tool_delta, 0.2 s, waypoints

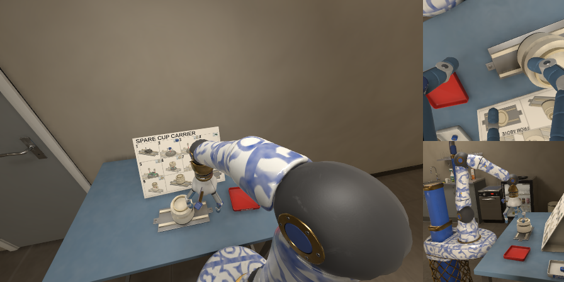R -22 539 330, 2 100 0, -77 1 64, 103, tips 0 -60 147, 51 29 147, -51 29 147. Base. Camera 679, 0 60 80, 100 0 0

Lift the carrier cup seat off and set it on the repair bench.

R530541501499501516502t500499500i502501500m498501500 B500500500
